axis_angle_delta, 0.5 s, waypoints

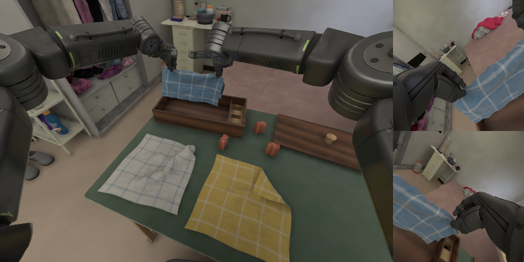R 704 -22 201, 26 -4 -97, 95 -16 26, 3, tips 14 28 104, 19 50 104, 6 37 105, -8 36 48, -18 35 44. L 734 157 202, 26 -5 -96, -95 16 -26, 0, tips 13 -28 104, 20 -41 105, 5 -37 105, -8 -35 48, -18 -35 44. Base. Camera 134 8 480, 69 6 -72, 9 -100 0

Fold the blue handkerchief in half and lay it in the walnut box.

right position: 4.8 -1.1 -6.9; rotation: -0.22 -0.98 0.01 2.7; gripper: 0.0; thumb: -0.1 0.5 -0.1; index: 0.0 0.1 0.0; middle: -0.1 -0.3 -0.2; ring: 0.0 -0.1 0.0; little: 0.0 0.0 0.0
left position: 4.9 -1.1 -7.0; rotation: -0.15 -0.99 -0.02 2.4; thumb: 0.0 -0.7 -0.2; index: -0.1 0.2 -0.1; middle: 0.0 0.3 -0.1; ring: 0.0 0.0 0.0; little: 0.0 0.1 0.1
base: 0.0 0.0 0.0
